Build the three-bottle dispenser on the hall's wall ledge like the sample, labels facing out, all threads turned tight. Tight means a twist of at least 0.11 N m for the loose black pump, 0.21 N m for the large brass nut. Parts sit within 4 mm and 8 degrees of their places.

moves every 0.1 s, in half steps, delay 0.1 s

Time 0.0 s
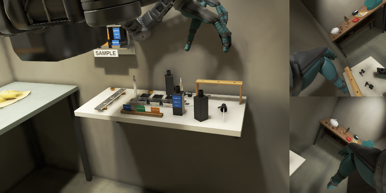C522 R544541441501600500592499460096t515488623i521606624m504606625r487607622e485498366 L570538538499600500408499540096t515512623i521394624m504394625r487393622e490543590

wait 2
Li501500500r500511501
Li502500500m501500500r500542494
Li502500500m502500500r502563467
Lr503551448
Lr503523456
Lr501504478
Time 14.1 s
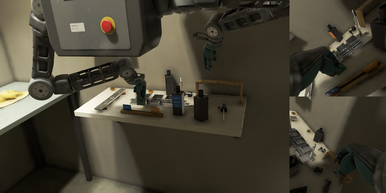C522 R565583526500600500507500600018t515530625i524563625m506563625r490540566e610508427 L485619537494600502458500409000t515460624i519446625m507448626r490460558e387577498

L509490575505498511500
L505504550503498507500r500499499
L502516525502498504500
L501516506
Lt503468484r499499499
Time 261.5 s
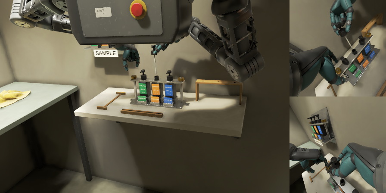C522 R507566559429570494491499600014t516526624i516566625m507545563r490543556e579563459 L477584559500600500431500428037t515489624i515417625m506457574r490460566e373507528

hold
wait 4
R499502498
R498506495503502501500
R499508492503502503500
R500510496
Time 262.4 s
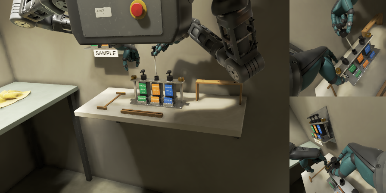C522 R507567559429570495492498600014t516526624i516566625m507545563r490543556e579564458 L477584559500600500431500428037t515489624i515417625m506457574r490460566e373507528

R500510500
R500510500
R500510500
R500510500
R500510500
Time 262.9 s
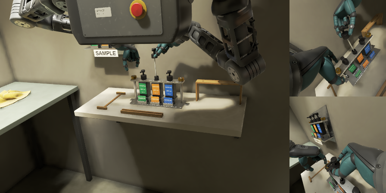C522 R507569558428569496492497600014t516526624i516566625m507545563r490543556e579565456 L477584559500600500431500428037t515489624i515417625m506457574r490460566e373507528

hold
R500502500
hold
hold
R500520500
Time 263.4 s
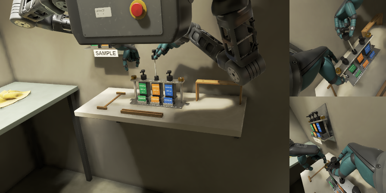C522 R507571558428569496492497600014t516526624i516566625m507545563r490543556e579565455 L477584559500600500431500428037t515489624i515417625m506457574r490460566e373507528

R500540500
R499556498
R499560498
R499558498501502502500
R500552500
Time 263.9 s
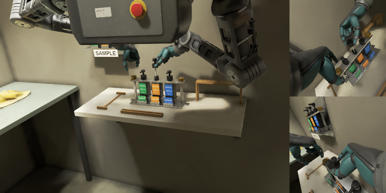C522 R507583558428569496492497600014t516526624i516566625m507545563r490543556e578566453 L477584559500600500431500428037t515489624i515417625m506457574r490460566e373507528

R500544500
R500536500
R500522500
hold
hold
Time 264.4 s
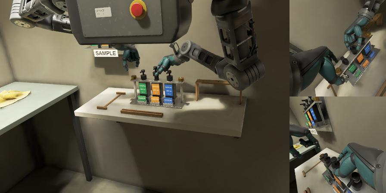C522 R507592558427569497493497600014t516526624i516566625m507545563r490543556e576567450 L477584559500600500431500428037t515489624i515417625m506457574r490460566e373507528

hold
R500500500
R498504501
R498508501
R500510500
R500510500
R500510500
